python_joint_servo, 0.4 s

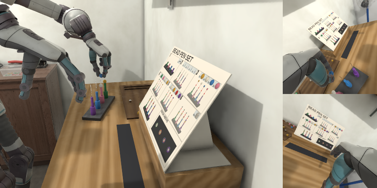R joints 67 85 -75 136 -136 60 -118, 489 -349 288, 0 0 -100, 100 0 0, 119, tips 21 -14 152, 30 130 154, 6 130 155. L joints 56 61 -72 130 36 -60 48, 513 153 197, 1 0 -100, -90 44 -1, 4, tips 22 -40 153, 25 -73 155, 9 -56 81. Torso joints 566. Base. Camera 720 -845 482, -1 93 -37, 100 1 -1
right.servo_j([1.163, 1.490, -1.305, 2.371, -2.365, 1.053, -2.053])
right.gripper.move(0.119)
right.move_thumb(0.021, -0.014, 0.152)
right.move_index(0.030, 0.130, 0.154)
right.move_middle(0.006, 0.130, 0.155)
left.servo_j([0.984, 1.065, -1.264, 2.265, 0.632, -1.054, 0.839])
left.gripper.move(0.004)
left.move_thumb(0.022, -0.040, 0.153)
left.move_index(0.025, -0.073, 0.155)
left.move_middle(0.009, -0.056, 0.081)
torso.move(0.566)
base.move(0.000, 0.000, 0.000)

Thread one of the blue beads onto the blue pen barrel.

right.servo_j([1.163, 1.490, -1.304, 2.371, -2.366, 1.054, -2.053])
left.servo_j([0.962, 1.055, -1.270, 2.316, 0.600, -1.094, 0.864])
left.gripper.move(0.000)
left.move_thumb(0.022, -0.046, 0.151)
left.move_index(0.025, -0.067, 0.153)
left.move_middle(0.009, -0.055, 0.081)
